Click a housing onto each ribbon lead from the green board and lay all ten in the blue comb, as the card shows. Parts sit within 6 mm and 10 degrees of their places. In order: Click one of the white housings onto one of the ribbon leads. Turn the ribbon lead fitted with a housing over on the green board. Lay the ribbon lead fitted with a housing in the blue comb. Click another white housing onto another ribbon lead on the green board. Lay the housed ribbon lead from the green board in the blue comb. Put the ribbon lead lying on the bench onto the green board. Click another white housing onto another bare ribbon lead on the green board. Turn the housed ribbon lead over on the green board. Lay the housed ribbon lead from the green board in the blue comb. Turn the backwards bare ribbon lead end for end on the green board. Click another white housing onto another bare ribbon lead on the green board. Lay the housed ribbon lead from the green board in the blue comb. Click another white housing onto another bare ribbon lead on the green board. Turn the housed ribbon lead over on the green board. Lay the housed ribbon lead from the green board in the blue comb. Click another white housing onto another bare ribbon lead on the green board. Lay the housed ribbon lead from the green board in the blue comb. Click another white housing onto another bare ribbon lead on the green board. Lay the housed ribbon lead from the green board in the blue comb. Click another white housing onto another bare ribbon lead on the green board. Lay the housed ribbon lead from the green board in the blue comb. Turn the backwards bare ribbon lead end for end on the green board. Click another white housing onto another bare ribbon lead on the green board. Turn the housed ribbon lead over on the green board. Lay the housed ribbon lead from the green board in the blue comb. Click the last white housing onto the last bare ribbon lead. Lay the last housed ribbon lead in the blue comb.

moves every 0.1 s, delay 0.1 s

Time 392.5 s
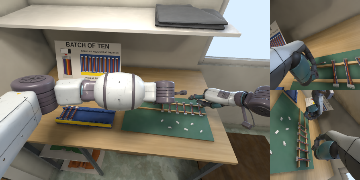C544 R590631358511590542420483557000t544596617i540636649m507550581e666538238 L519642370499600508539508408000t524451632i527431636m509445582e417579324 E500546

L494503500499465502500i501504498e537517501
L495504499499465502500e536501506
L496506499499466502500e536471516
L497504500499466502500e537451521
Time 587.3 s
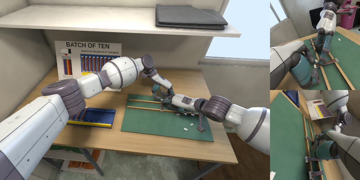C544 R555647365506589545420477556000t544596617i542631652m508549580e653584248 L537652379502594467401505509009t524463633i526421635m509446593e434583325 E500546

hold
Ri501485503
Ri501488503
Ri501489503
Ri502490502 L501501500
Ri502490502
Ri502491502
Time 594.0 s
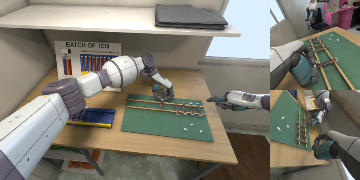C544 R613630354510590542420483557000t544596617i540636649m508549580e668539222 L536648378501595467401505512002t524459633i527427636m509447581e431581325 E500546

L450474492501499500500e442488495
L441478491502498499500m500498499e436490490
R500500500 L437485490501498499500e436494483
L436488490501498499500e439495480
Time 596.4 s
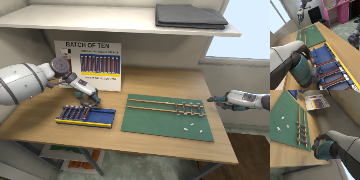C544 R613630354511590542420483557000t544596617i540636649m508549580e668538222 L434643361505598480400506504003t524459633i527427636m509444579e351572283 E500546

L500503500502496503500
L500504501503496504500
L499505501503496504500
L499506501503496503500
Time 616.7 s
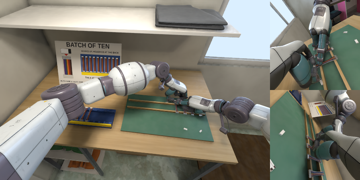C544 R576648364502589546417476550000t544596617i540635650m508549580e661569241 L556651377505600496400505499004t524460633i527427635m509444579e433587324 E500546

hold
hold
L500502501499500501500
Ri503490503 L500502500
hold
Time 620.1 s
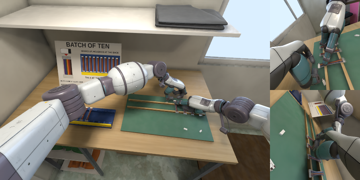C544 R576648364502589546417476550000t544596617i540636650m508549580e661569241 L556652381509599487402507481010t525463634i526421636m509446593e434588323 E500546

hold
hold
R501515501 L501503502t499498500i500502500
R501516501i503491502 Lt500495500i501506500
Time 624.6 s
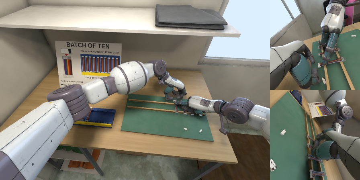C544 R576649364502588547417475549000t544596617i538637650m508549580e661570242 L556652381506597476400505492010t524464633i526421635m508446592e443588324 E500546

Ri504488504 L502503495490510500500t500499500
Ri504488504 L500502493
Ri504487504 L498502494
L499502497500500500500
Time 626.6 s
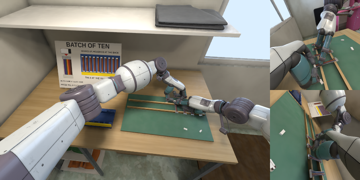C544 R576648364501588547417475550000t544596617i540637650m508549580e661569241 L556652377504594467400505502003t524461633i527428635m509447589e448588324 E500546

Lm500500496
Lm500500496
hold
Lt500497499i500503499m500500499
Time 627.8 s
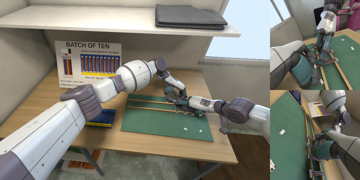C544 R576649364501588547417475550000t544596617i540637649m508549580e660570241 L556652377504594467400505502011t524466633i526424635m509446585e448588324 E500546

Lt500499500i500497500m500500504
R501515501 Lt500497500m500500505
R500513501i504485505 Lt500496500i500498500m500499505
R499510501
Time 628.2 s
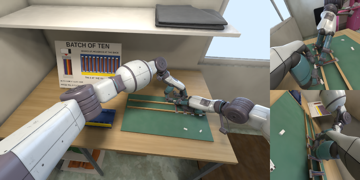C544 R576648364502589546417475550000t544596617i541636649m508549580e660570241 L556652377504594467400505502011t524465633i526421635m509446590e448588323 E500546

R498507501 L500500501m500499502
R498506501 L500499500
R499507500i504489503 Lm500500501
R500507499i503491503
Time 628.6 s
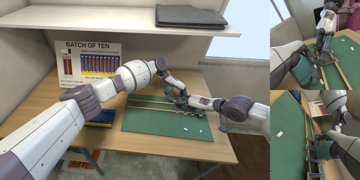C544 R575647364504589545417478551000t544596617i541632651m508549580e660570242 L556652376504594467400505502010t524463633i526421635m509445592e448588323 E500546

R501507499i503493502
R501506500
R501505500
R500503500i502494502
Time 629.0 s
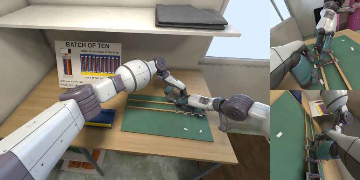C544 R575646364505589545416479551000t544596617i542631651m508549580e660570242 L556652376504594467400505502010t524463633i526421635m509445593e448588323 E500546

R501502499i502495501
R501500499i501496501
R501497499
R501493500i500499501
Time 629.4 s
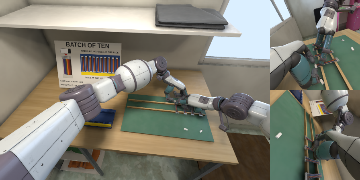C544 R575645363507590544416481551000t544596617i542629652m508549580e660569242 L556652376504594467400505502010t524463633i526421635m509445593e448588323 E500546

R500488500
R503485500i498506498
R508485498i498506497
R519484496500502500500i498506498
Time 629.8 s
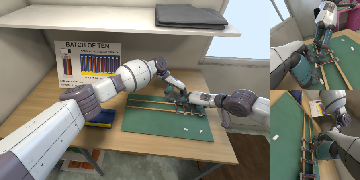C544 R576640363508590543416483551000t544596617i541633651m508549580e661566241 L556652376504594467400505502010t524463633i526421635m509445593e448588323 E500546

R534481493500503500500i499503499
R538482492500503500500
R523490494
R506498498
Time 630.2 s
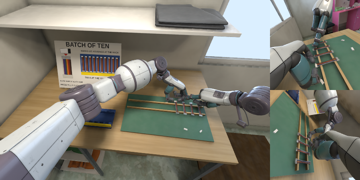C544 R588633361509590544418482554000t544596617i540636650m508549580e665555234 L556652376504594467400505502010t524463633i526421635m509445593e448588323 E500546

R500502501499500500500
hold
hold
R500500499
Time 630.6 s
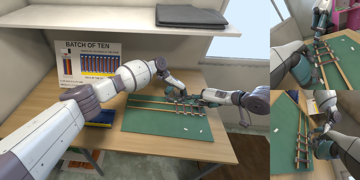C544 R588633361509590543418483554000t544596617i540636650m508549580e665555234 L556652376504594467400505502010t524463633i526421635m509445593e448588323 E500546

L500500499
L500500498e498497501
L500499498
hold
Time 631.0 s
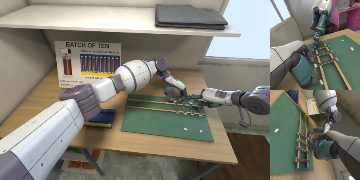C544 R588633361509590543418483554000t544596617i540636650m508549580e665555234 L556652376504594467400505502010t524463633i526421635m509445593e447587323 E500546

hold
L500500499
hold
R506499499500501500500
R526494494500502500500 L501501499499501500500
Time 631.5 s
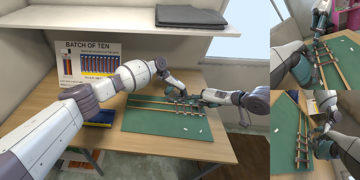C544 R589633360509590543418483554000t544596617i540636650m508549580e665555234 L556652375504594467400505502010t524463633i526421635m509445593e447587323 E500546

R541490490500503500500 L502501498498501500500
R539491490500503500500 L503500497498501500500
R524496493 L502500498498501500500
R511499497
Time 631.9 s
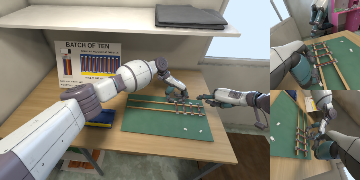C544 R603630357511590543420483557000t544596617i540636650m508549580e667545227 L557652375503593464400505503010t524463633i526421635m509445593e449587323 E500546

hold
hold
hold
R500500500 Lt500498500i500503500
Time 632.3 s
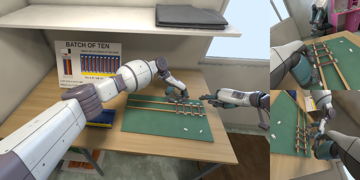C544 R604630357511590542420483557000t544596617i540636650m508549580e667544226 L557652374503593464400505503010t524463633i526421635m509445593e449587323 E500546

L500501500500499501500t500496500i500505500
Lt500496500i500505500
Lt500496500i501505500
Lt500502500i500501500
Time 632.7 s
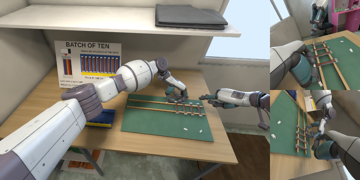C544 R604630357511590542420483557000t544596617i540636650m508549580e667544226 L557652375503593464400504502004t524460633i527426636m509445593e449587323 E500546

Lt500499499i500503499m500500499
Lt501497498i501504498m500501496
Lt501494498i501506498
Li501505498m500500496
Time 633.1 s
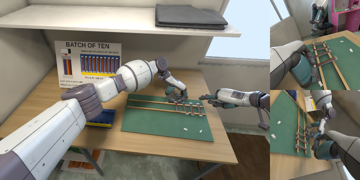C544 R604630357511590542420483557000t544596617i540636650m508549580e667545226 L557652375503593464400504502003t524460633i527427635m509446589e449587323 E500546

Li501506498m500500496
Lt500494498i501506497m500500496
Lm500500496
L500500500m500500496
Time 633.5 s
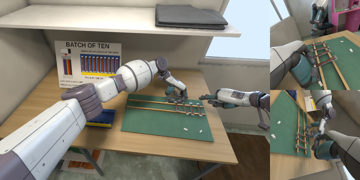C544 R604630357511590542420483557000t544596617i540636650m508549580e667545226 L557652375503593464400504502002t524460633i527428636m509446584e449587323 E500546

hold
L500500501m500500496
hold
hold
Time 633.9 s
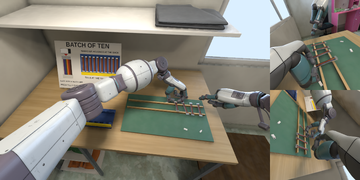C544 R604630357511590542420483557000t544596617i540636650m508549580e667545226 L557652375503593464400504502003t524460633i527428636m509446580e449587323 E500546

Lm500498499
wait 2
L497492500
L491484499
L475476497501500500500
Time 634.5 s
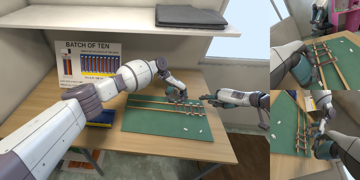C544 R604630357511590542420483557000t544596617i540636650m508549580e667544226 L556650375503593464400504502003t524460633i527428636m509444579e447586324 E500546

L459474494e448494502
L445476493502500499500e437495499
L439481492502500499500e435496493
L437486492502501499500e437498488
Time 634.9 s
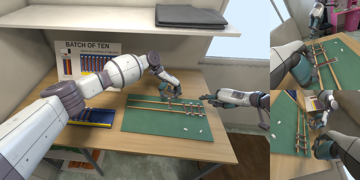C544 R604630357511590542420483557000t544596617i540636650m508549580e667544226 L539640373503594467400504502003t524460633i527428636m509444579e423584323 E500546

L437489492502501500500e440498486
L437493491502501500500e442498483
L436494492502500500500e444497480
L436496492502500500500e447496477
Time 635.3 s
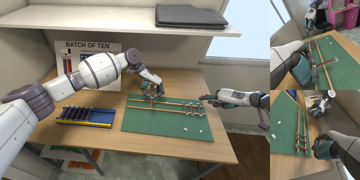C544 R604630357511590542420483557000t544596617i540636650m508549580e667544226 L513636369504596472400505503003t524460633i527428636m509444579e398583316 E500546

L435498491502500500500e449496475
L436499491502501500500e451496474
L436501492502501500500e454495472
L436502492502501500500e457495471
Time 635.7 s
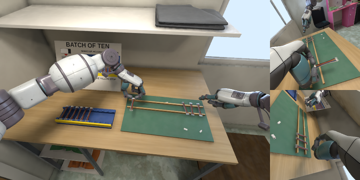C544 R604630357511590542420483557000t544596617i540636650m508549580e667544226 L487635366504597476400505504003t524460634i527428636m509444579e377581305 E500546

L436502492502500500500e459493469
L437506491502500500500e461494468
L438507492502501500500e464493469
L440511493501501500500e469495470
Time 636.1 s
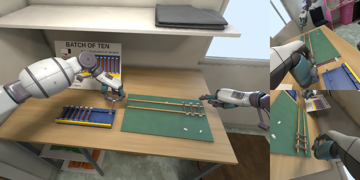C544 R604630357511590542420483557000t544596617i540636650m508549580e667545226 L461636363505598480400506504003t524460634i527428636m509444579e361579292 E500546

L445514493e475496473
L461515496500500500500e484498482
L478516497
L492511499
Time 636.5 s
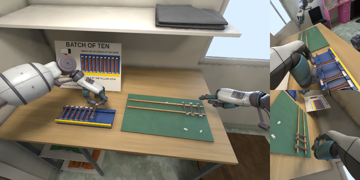C544 R604630357511590542420483557000t544596617i540636650m508549580e667544226 L442641361506598481400506504004t524460634i527428636m509444579e353578284 E500546

hold
hold
hold
hold
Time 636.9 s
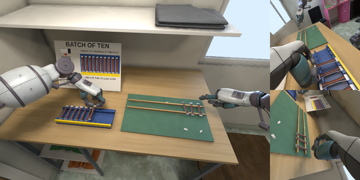C544 R604630357511590542420483557000t544596617i540636650m508549580e667544226 L440643360505598481400506504004t524460634i527428636m509444579e353578283 E500546

Lt502493497i501505498e499495501
Le497486504
Le496478506
Le496476507
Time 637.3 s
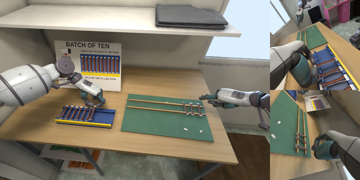C544 R604630357511590542420483557000t544596617i540636650m508549580e667544226 L441643360505598481400506504003t525459633i527427636m509444579e352573285 E500546

Le497476508
Le497478507
L500499500e498478507
Le499478507
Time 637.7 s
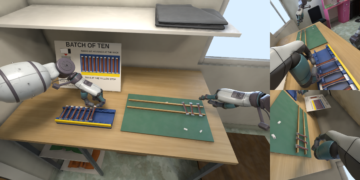C544 R604630357511590542420483557000t544596617i540636650m508549580e667544226 L440643360505598481400506504003t525459633i527427636m509444579e351564288 E500546

Le500477508
Le501478508
Le502478508
L500500500e502478508
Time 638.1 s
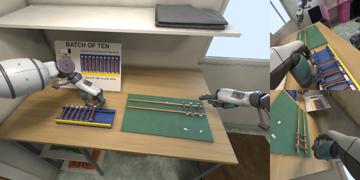C544 R604630357511590542420483557000t544596617i540636650m508549580e667545226 L440643361505598481400506504003t525459633i527427636m509444579e351555291 E500546

Le503478509
Le503482507
hold
hold
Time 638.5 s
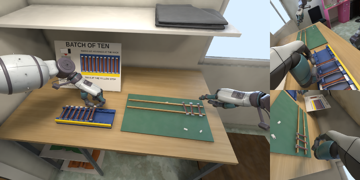C544 R604630357511590542420483557000t544596617i540636650m508549580e667545226 L440643361505598481400506504003t525459633i527427636m509444579e352548293 E500546

hold
hold
hold
L500502500500500501500
L500504501500500502500
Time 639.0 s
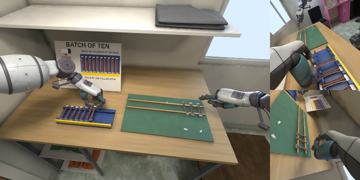C544 R604630357511590542420483557000t544596617i540636650m508549580e667545226 L440644361504598481400505504003t525459633i527427636m509444579e352548293 E500546

L500506502499500504500
L500507502499500505500
L500507501
L500506500500500502500
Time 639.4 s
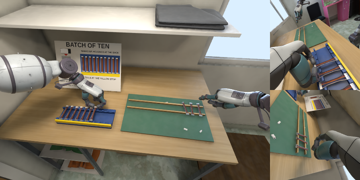C544 R604630357511590542420483557000t544596617i540636650m508549580e667545226 L440646361499598480400500504003t525459633i527427636m509444579e354548296 E500546

hold
L500501500
hold
hold
hold
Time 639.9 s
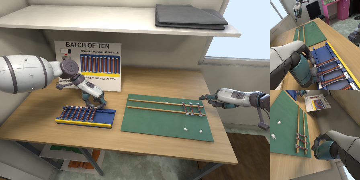C544 R604630357511590542420483557000t544596617i540636650m508549580e667545226 L440647361499598480400499504003t525459633i527427636m509444579e355548296 E500546

L500501500
L500501501501501499500
L500502501
L500503500
hold
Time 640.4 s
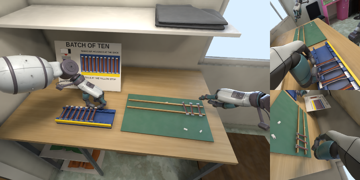C544 R604630357511590542420483557000t544596617i540636650m508549580e667545226 L440648361499598481400500505003t525459633i527427636m509444579e355549296 E500546

hold
hold
Lt500496498i501504498
Lt500499499i500502499
Lt500501500i500499500
